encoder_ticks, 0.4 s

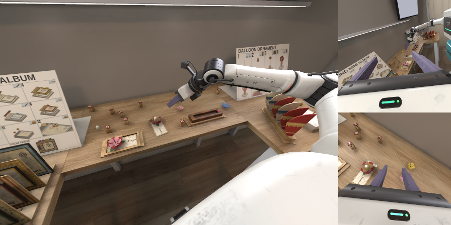R joints 87 73 -85 118 -109 58 32, 539 -286 75, 59 19 -78, 31 -95 0, 53. L joints 11 43 45 111 -55 93 -47, 375 318 279, 42 -90 -7, -89 -40 -21, 128. Torso joints 204. Base. Head -29 42. Camera 143 -41 419, 65 -36 -67, -48 -88 0
3035,2881,1086,3389,810,2713,2410,53,2177,2538,2560,3310,1417,3109,1519,128,204,0,0,2048,1719,2525

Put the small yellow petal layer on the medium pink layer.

3000,2949,1099,3272,936,2635,2171,53,2176,2538,2560,3310,1417,3110,1519,128,204,0,0,2048,1720,2524
